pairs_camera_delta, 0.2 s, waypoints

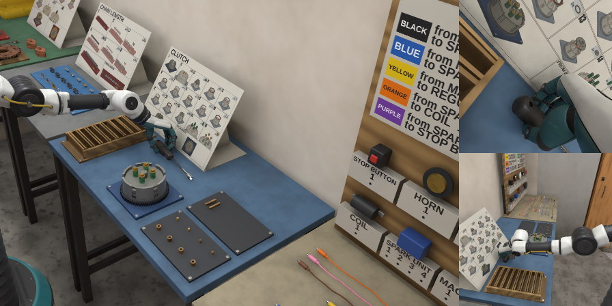R -237 -18 1720, 11 93 36, 78 -31 55, 26, tips 16 26 124, 21 67 125, 4 68 125, -12 65 121, -28 64 109. Base. Camera 1852, 7 -82 -57

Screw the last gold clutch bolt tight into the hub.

position x=+3 y=-17 z=-10 rotation rx=+1.3 ry=+1.0 rz=+0.0 grip=-15 thumb thumb_x=+2 thumb_y=+29 thumb_z=-11 index index_x=-1 index_y=-18 index_z=-6 middle middle_x=+0 middle_y=-9 middle_z=-3 ring ring_x=+0 ring_y=-4 ring_z=-1 little little_x=+0 little_y=+1 little_z=+0 | base forward=+0 left=+0 turn_left=+0.0
